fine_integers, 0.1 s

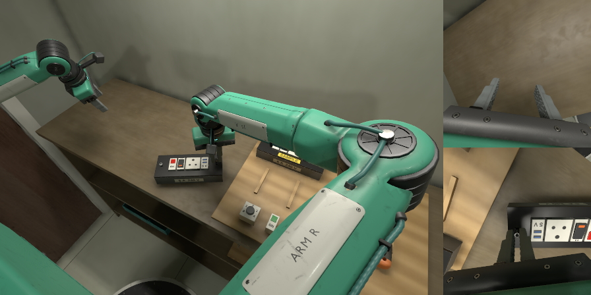R 567 -41 73, 0 -1 -100, -63 77 -1, 9. L 557 408 146, 33 10 -94, -55 -79 -28, 61. Base. Camera 195 -291 635, 56 34 -76, 48 -88 -4
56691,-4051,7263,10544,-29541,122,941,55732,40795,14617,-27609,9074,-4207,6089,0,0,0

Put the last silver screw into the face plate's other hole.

56747,-4054,6180,10541,-29544,119,47,55730,40812,14610,-27613,9074,-4217,6089,5,3,1
